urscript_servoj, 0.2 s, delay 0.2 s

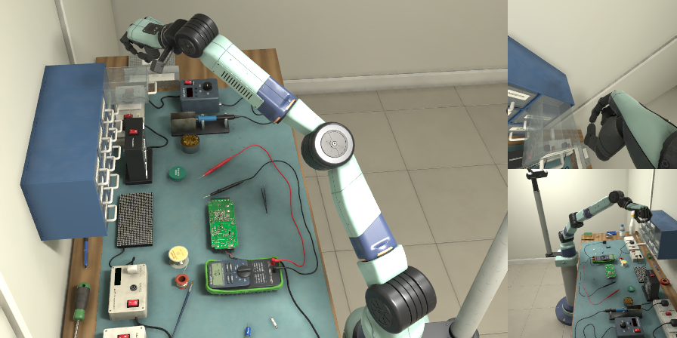R joints -118 -52 -100 25 -74 55 -3, 585 -575 473, 26 -43 -86, 76 -46 46, 0, tips 18 36 106, 20 53 109, 7 45 64, -11 43 56, -22 41 52. Camera 446 715 1372, -9 -69 -72, -99 11 2
servoj([-2.0584, -0.9069, -1.7537, 0.4391, -1.2899, 0.9607, -0.0548])
rq_move(255)
set_thumb([0.018, 0.036, 0.106])
set_index([0.020, 0.053, 0.109])
set_middle([0.007, 0.045, 0.064])
set_ring([-0.011, 0.043, 0.056])
set_little([-0.022, 0.041, 0.052])

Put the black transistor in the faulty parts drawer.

servoj([-2.2492, -0.9891, -1.7978, 0.2211, -1.3380, 0.9441, -0.1178])
set_thumb([0.018, 0.040, 0.104])
set_index([0.020, 0.049, 0.107])
set_ring([-0.010, 0.043, 0.056])
set_little([-0.021, 0.041, 0.052])
